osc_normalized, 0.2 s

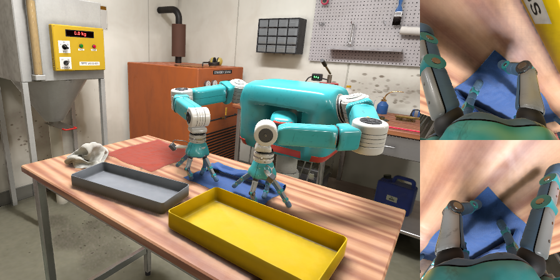R 516 -105 14, 0 1 -100, -100 -4 0, 42, tips 0 -28 123, 96 0 109, 0 27 123, -90 0 114. L 512 159 13, 0 0 -100, 100 3 0, 42, tips 0 27 123, 96 0 108, 0 -28 123, -96 0 108. Base. Camera 1286 588 450, -74 -61 -28, -65 76 4

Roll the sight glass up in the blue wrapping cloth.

[-0.004, 0.003, -0.035, 0.000, 0.000, 0.000, 0.34, 0.000, 0.000, 0.000, 0.000, 0.000, 0.000, 0.000, 0.000, 0.000, 0.000, 0.000, 0.000, -0.003, 0.003, -0.033, 0.000, 0.000, 0.000, 0.34, 0.000, 0.000, 0.000, 0.000, 0.000, 0.000, 0.000, 0.000, 0.000, 0.000, 0.000, 0.000, 0.000, 0.000, 0.000]
